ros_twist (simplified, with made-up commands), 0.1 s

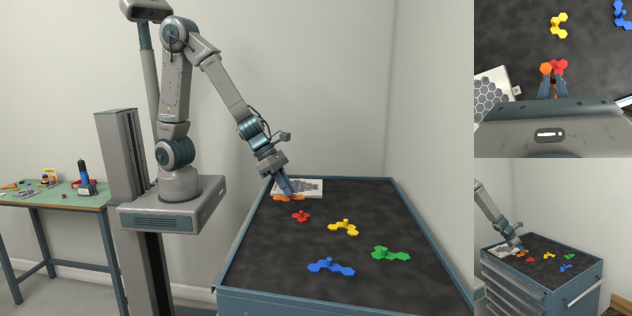R 460 -85 74, 51 -17 -84, -32 -95 0, 11. Base. Camera 514 -874 410, -24 93 -27, 97 23 -7

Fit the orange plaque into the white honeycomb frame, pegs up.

twist: {linear: {x: 0.041, y: 0.216, z: 0.001}, angular: {x: 0.02, y: 0.03, z: 1.08}}
gripper: {position: 0.000}
cmd_vel: {linear: {x: 0.000, y: 0.000}, angular: {z: 0.00}}
